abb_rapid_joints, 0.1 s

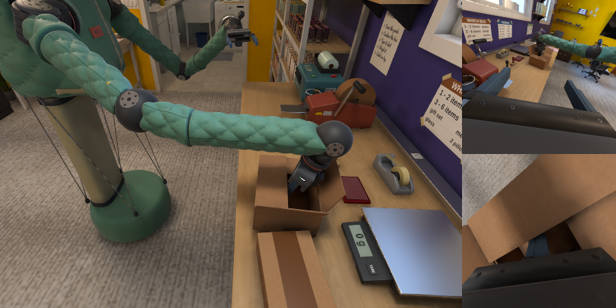R joints 68 38 -50 38 -121 113 -161, 914 -640 946, -38 4 -92, 42 90 -13, 0. L joints 33 25 -19 112 88 -60 146, 775 48 1175, 27 -95 -14, -96 -27 -1, 110. Torso joints 753. Camera 784 -1135 1468, -5 79 -62, 100 5 -1
T_ROB_R: MoveAbsJ [68.0,38.2,-50.2,37.6,-120.9,113.1,-160.7], vmax, fine, tool0;
T_ROB_R: g_MoveTo 0.0;
T_ROB_L: MoveAbsJ [32.8,24.5,-19.2,112.2,88.0,-60.3,145.9], vmax, fine, tool0;
T_ROB_L: g_MoveTo 110.0;
Set_torso [753.3];

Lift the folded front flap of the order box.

T_ROB_R: MoveAbsJ [70.4,39.7,-54.5,39.3,-116.6,114.6,-159.2], vmax, fine, tool0;
T_ROB_R: g_MoveTo 0.4;
T_ROB_L: MoveAbsJ [32.9,24.5,-19.2,112.2,88.0,-60.3,145.9], vmax, fine, tool0;
Set_torso [752.3];
